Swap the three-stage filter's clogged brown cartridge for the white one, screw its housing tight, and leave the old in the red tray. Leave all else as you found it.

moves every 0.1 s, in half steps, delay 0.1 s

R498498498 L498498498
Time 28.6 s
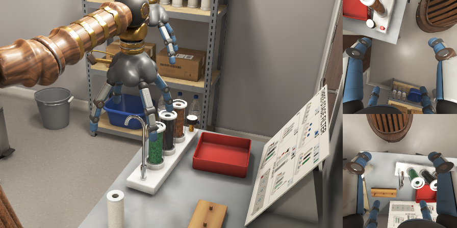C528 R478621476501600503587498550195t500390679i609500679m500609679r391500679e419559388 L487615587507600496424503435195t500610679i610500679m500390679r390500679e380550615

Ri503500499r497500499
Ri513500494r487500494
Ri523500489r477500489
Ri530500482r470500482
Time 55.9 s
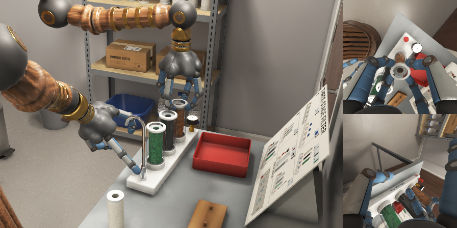C528 R465661513545572553575437520056t500462679i646500657m500538679r354500658e430552390 L510637531500600500545500589047t500533678i532500677m501466678r464499678e410573560

L498498500500402500500e501504484
R498504500 L498498500500400500500
Rr506495504 L498498500500402500500
L498498500500402500500
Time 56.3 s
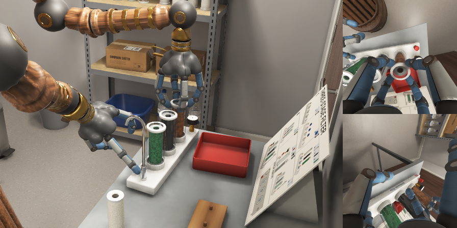C528 R465661513545572553575437520056t500462679i646500657m500538679r355500658e430552390 L510637531500600500471500596047t500533678i531500677m501466678r464499678e408575555

Rr505495504 L498498502500402500500
Rr507495505 L498498502500402500500
Rr507495506 L498498502500404500500
Rr505495504 L498498502500406500500
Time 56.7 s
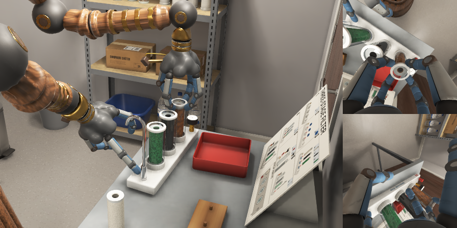C528 R465661513546572553575437520056t500462679i646500657m500538679r356500658e430552390 L510637531500600500409500542047t500533678i532500677m501466678r465499678e408575550

L498498502500406500500i453499466m497549465r550503465e504498501
Rr505495504 L498498502500406500500
Rr506495505 L498498502500406500500
L496498499500406498500
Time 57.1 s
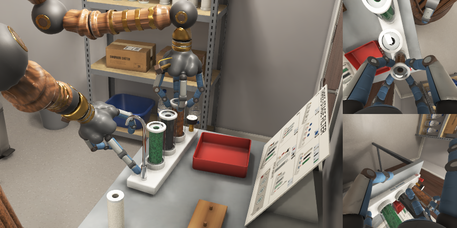C528 R465661513545572553575437520056t500462679i646500657m500538679r355500658e430552390 L510637531500600500404500470047t500533678i532500677m501466678r464499678e408575549

Rr505495505 L496498499500406498500
Rr504495504 L496498499500408500500
Rr504495503 L496498499498408500500
Rr503495503 L496498499500406500500
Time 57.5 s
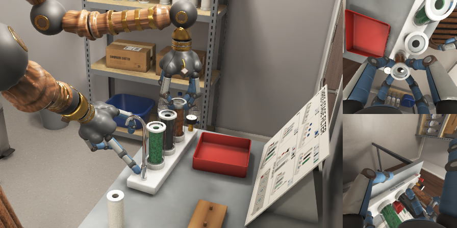C528 R465661513545572553575437520056t500462679i646500657m500538679r355500659e430552390 L510636531500600500448500415047t500533678i531500677m501466678r464499678e407576547

Rr501495501 L496498497500406500500
Rr501495501 L496498497500406498500
Rr500495500 L496498497500406498500e502500502
Rr500495499 L496498497500408500500
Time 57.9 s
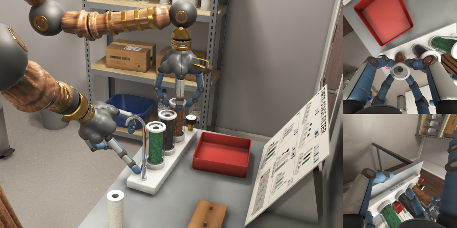C528 R465661514545572553575437520056t500462679i646500657m500538679r354500658e430552390 L510636531500600500518500402047t500533678i531500677m501466678r464499678e407576546

Rr502495502 L496498497500408500500
Rr503495502 L497498495500406500500
Rr501495501 L497498495500418500500
Rr503495501 L498500498500438498500
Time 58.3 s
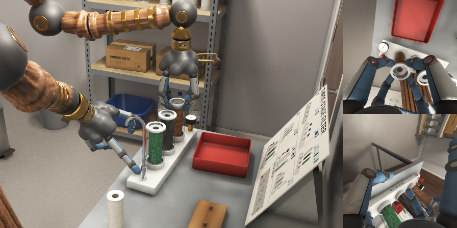C528 R465661513545572553575437520056t500462679i646500657m500538679r354500657e430552390 L510636531500600500577500436047t500533678i531500677m500466678r464500678e407576546

Rr504495503 L498500498500464498500i454500467m497549465r551503464
L498498498500486500500
Rr504495503
Rr506495504
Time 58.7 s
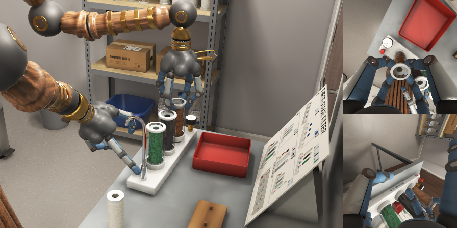C528 R465661513545572553575437520056t500462679i646500657m500538679r353500656e430552390 L510636531500600500586500450047t500533678i531500677m500466678r464500678e407576545

Rr506495505
Rr507495505 L498496500
Rr508495507 L498492500
Rr506495505 L498490500
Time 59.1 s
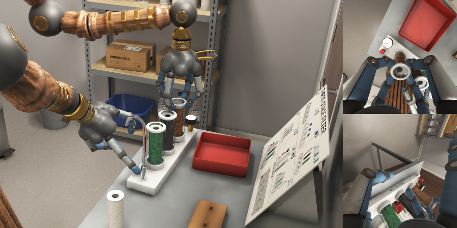C528 R465661513545572553575437520056t500462679i646500657m500538679r354500657e430552390 L510636531500600500586500449047t500533678i531500677m500466678r464500678e407576545

hold
Rr507495505
hold
Rr506495505
L498482500i454501468r551502464
Rr507495506 L498460500
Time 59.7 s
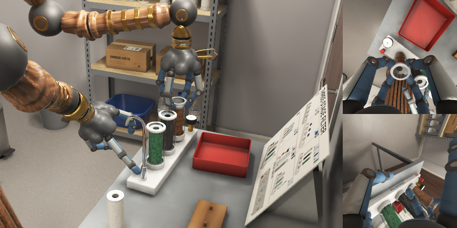C528 R465661513545572553575437520056t500462679i646500657m500538679r354500657e430552390 L510635531500600500586500449047t500533678i531500677m500466678r464500678e407576545

Rr506495506 L498436498
L496418497
L490410500499500494500
Rr505495504 L481410502497500485500
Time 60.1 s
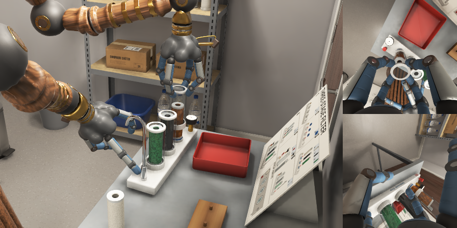C528 R465661513545572553575437520056t500462679i646500657m500538679r354500658e430552390 L510620531501600500586499449047t500533678i531500677m500466678r464500678e408576545

Rr503495503 L468418506498502479500
L458426508499502475500
R496492499r504495504 L466448534505506475500
R498474500509502506500r504495503 L484474568515512479500
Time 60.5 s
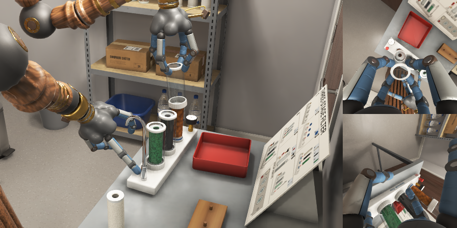C528 R465660513545572553575438520056t500462679i646500657m500538679r354499658e430552389 L504602533519598498584483448047t500533678i531500677m500466678r464500678e395578540

R507462506512510509500 L501496586521516480500
R514456513514518511500r497502497e496498489 L510510590523518480500
R520456521514524513500r492504493 L510518588523518480500
R529458527513528515500r491504492 L509520586523518478500
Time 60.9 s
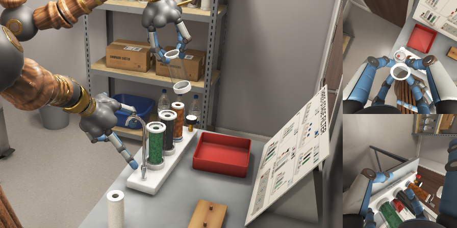C528 R466653515545570555580441510056t500462679i646500657m500538679r362496664e430551387 L505602550532594508575479437047t500533678i531500677m500466678r464500678e387579538

R531464529515530515500r495503496 L507522585523518478500e456498468
R531466527516530513500r495501496 L505522585525518479500t499464478i455502469e459498469
R532468525516530513500r497500497 L503522584523518478500
R534470525516530513500 L503522582521516480500
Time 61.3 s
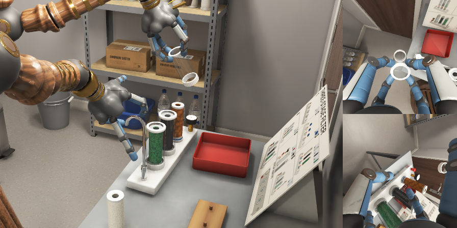C528 R475644521549570551586452482056t500462679i646500657m500538679r355500658e425556391 L508607571550585518560481422047t500533678i531500677m500466678r464500678e376578531

R534472521514530513500r498500498e485518525 L501518572516512483500
R532470521514528513500e486516526 L502512551513508488500
R535470518515528515500e482518527 L503506527508504493500
R538472514516530513500e482518529 L498502508
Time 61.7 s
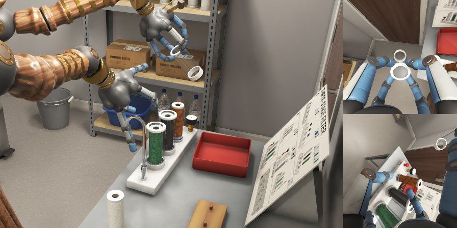C528 R483638526552571547584466458056t500462679i646500657m500538679r356500659e422560397 L510610586560577522551484416047t500533678i531500677m500466678r464500678e374578530

R538472512514530513500
R541474509514530513500 L496498497
R545478507516530513500
R550480504516530513500e499506533
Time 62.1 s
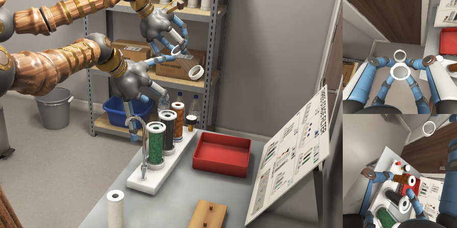C528 R493633529554572543575481436056t500462679i646500657m500538679r356500659e419563404 L510610586560577522551484415047t500533678i531500677m500467678r464500678e373578530

R552484505514528513500e510500533
R552488505512526511500e513498535
R544492503511522508500e514496530
R532494503509516506500
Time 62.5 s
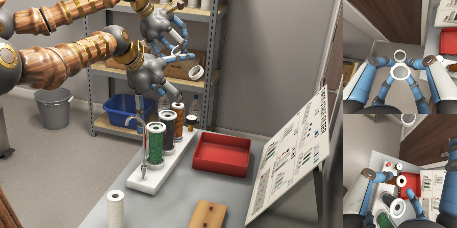C528 R505630530555574538561495421056t500462679i646500657m500538679r356500659e421563411 L510610586560577522551484416047t500533678i531500677m500467678r464500678e373578530

R516496501505510503500
R504498499
hold
hold
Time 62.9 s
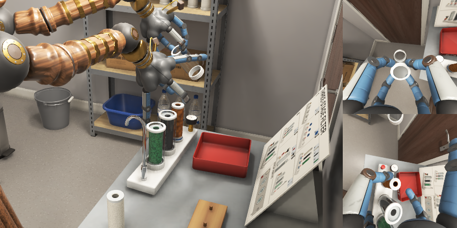C528 R509630531556574537556500417056t500462679i646500657m500538679r356500659e422562413 L510610586560577522551484416047t500533678i531500677m500467678r464500678e373578530

hold
hold
R496514497500498500500
R495530495500496500500
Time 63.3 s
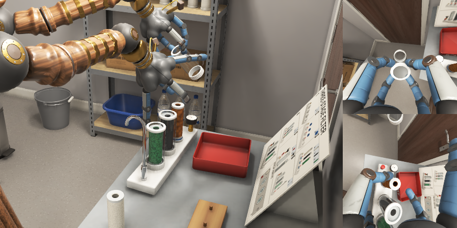C528 R509631531556574537556499417056t500462679i646500657m500538679r356500659e422563413 L510610586560577522551484416047t500533678i531500677m500467678r464500678e373578530

R495534495
R496530497e503498505
R498526498
R498520498
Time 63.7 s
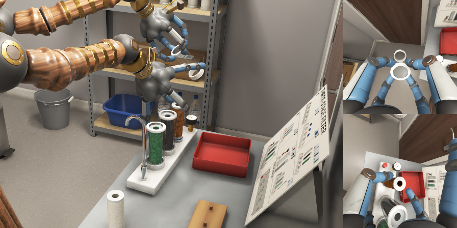C528 R509638530555574538557499418056t500462679i646500657m500538679r356500659e421563414 L510610586560577522551484416047t500533678i531500677m500467678r464500678e373578530

R496512497 Lt499464478i456502470m498548465r551501464
hold
hold
Lt499464478r552501462
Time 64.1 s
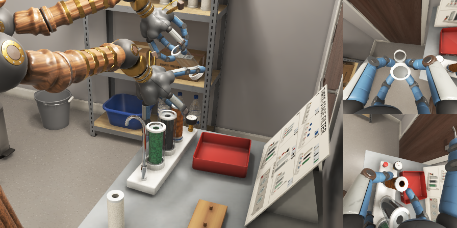C528 R509640530555574538557499418056t500462679i646500657m500538679r356500659e421563414 L510610586560577522551484416047t500533678i531500677m500467678r464500678e373578530

hold
Rt500505500m500495500r498500498
R498498500t500511500m500489500
Rt500512500m500488500
Rt500505498i498500502m500491497r499500499
Rt500501500i500499500m500499500r497500498
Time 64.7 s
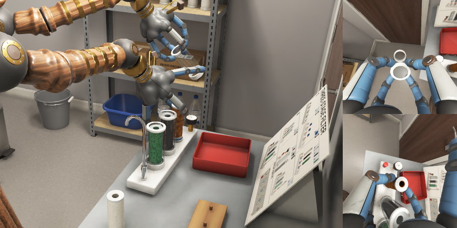C528 R509640530555574538557499418037t500472679i646500657m500529679r357500660e421563415 L510610586560577522551484416047t500533678i531500677m500467678r464500678e373578530

Rt500509496i497500503m500486494r499500499 Lt499464478r552502463
Rt500519491i493500506m500475487r503500502
Rt500525486m500465478r508500506
R498488498i492500506r508500506
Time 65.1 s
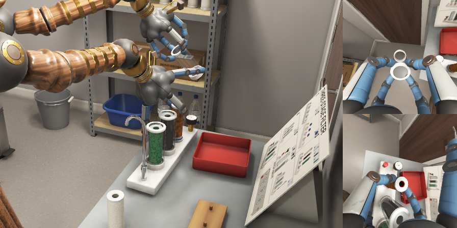C528 R509640530555574538557499418034t500473678i643500660m500527678r357500660e421563415 L510610586560577522551484416047t500533678i531500677m500467678r464500678e373578530

R498470498t500523487i492500506m500466479r508500506
R496452499500498500500i492500506m500467480r508500505
R492444500500496500500t500522488i492500505r508500505e516488483
R489430502500492500500t500521488i492500505m500468481r508500505e523484476
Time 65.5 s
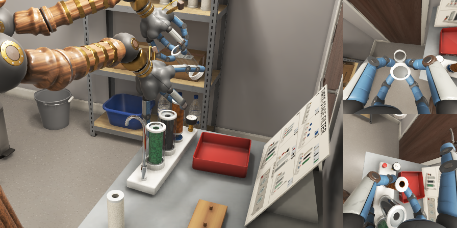C528 R509635530555574538558499418033t500474678i633500668m500527678r367500668e421563413 L510610586560577522551484416047t500534678i531500677m500467678r464500678e373578530

R485412503500488500500i494500504r508500505e527482471
R493406492500486500500i493500504r509500505e532474464
R516410473500486500500i496500502r509500504e540464453
R542438454502484502500e546456446
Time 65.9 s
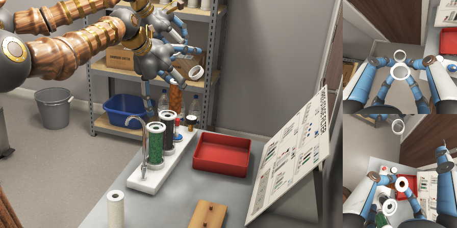C528 R507617530552574542564499423033t500474678i624500674m500527678r377500674e426559406 L510610586560577522551484416047t500534678i531500677m500467678r464500678e373578530

R564476440502482502500i498500501m501469481r504500502e546452444 Lt499464478i456501471
R577506432500482500500e545448450
R579526433500482500500i497500501e545448458
R575538436502484500500m500468481e545448471
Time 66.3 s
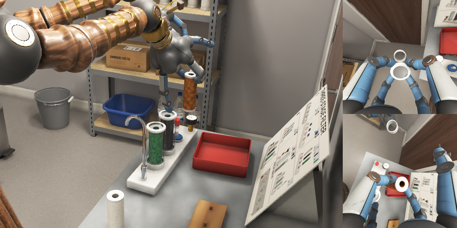C528 R522611517545574549574499433033t500474678i621500675m501527678r384500677e437547392 L510610586560577522551484416047t500533678i531500677m500467678r464500678e373578530

R572546439502484500500i498500501e546450485
R562554448500486500500i497500501e543458501
R547564461500488500500
R530562476500490500500
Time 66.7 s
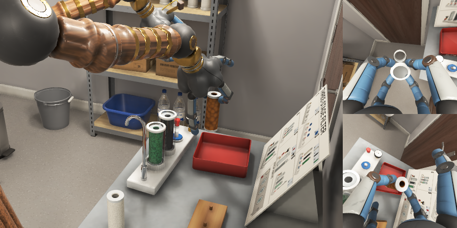C528 R537623505539574555582500442033t500474678i617500677m501527678r384500677e445538392 L510610586560577522551484416047t500533678i531500677m500467678r464500678e373578530

R513550488
R499532496
R494512499
hold
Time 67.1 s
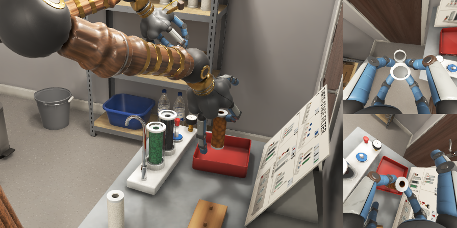C528 R540633503537574556584500445033t500474678i616500677m501527678r384500677e446539395 L510610586560577522551484416047t500533678i531500677m500467678r464500678e373578529

hold
hold
hold
Lt499464478i457501472m497548465r552503463
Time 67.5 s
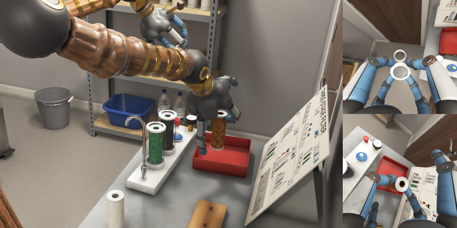C528 R540633503537574556583500445033t500474678i616500677m501527678r384500677e446539395 L510610586560577522551484416047t500534678i531500677m500467678r464500678e373578530

hold
R494496499
hold
Rm499469481
hold
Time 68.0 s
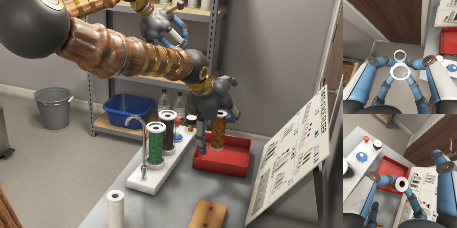C528 R539633503537574556583500445033t500474678i616500677m500527678r384500677e446539395 L510610586560577522551484416047t500534678i531500677m500467678r464500678e373578530

R498500500
R498516500e507498516
R496536499e505502526
R498550500e500510537
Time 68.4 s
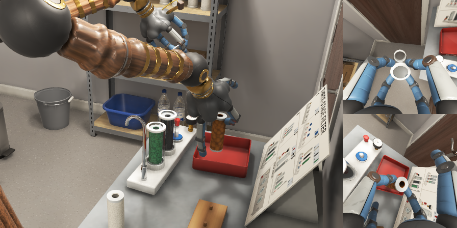C528 R540637503537574556583500445033t500474678i616500677m499527678r384500677e446539398 L510610586560577522551484416047t500534678i531500677m500467678r464500678e373578530

R496556501e499514545
R498546500e498512538
R496532499
R496520499
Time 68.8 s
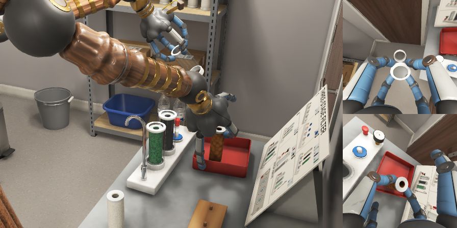C528 R540647504537574556583500445033t500474678i616500677m499527678r384500677e446542404 L510611586560577522551484416047t500534678i531500677m500467678r464500678e373578530

R496512497
R496506497
hold
hold
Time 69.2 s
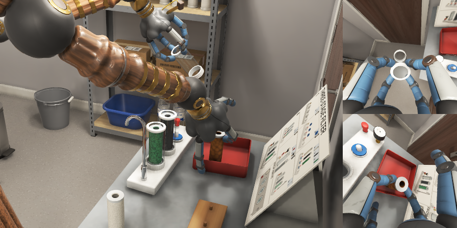C528 R540650504537574556583500445033t500474678i616500677m500527678r384500677e445543407 L510610586560577522551484416047t500534678i531500677m500467678r464500678e373578530

hold
Rt500516491m500475486
Rt500506497m500491496
Rt500499500m500501500
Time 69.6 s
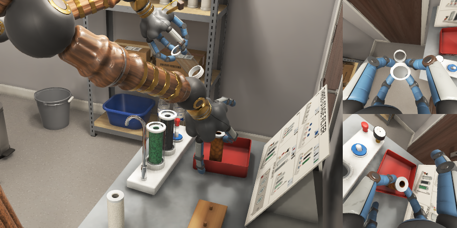C528 R540650504537574556583500445034t500474678i616500677m500527678r384500677e445543407 L510610586560577522551484416047t500534678i531500677m500467678r464500678e373578530

Rt500499500
Rt500498500m499501500 Lt499464478i458502473
Rt500498500m499502500 Lt499464478
Rt500495500i506500497m499505500r495500497 Lt499464478r552502462
Rt500491500i516500491m500509500r484500491 Lt499464478m496548465
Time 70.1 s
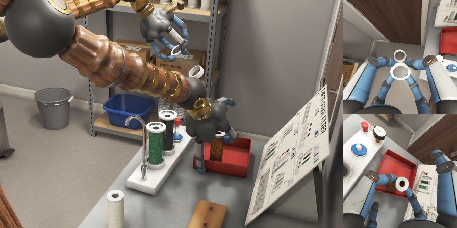C528 R540651503537574556583500445040t500471678i616500677m500530679r384500677e445543407 L510610586560577522551484416047t500534678i531500677m500467678r464500678e373578530

Ri520500488m500507500r480500488 Lt499464478
Ri520500487r481500488 Lt499464478
Ri515500490r485500490 Lt499464478r552503463
Ri509500493 Lt499464478
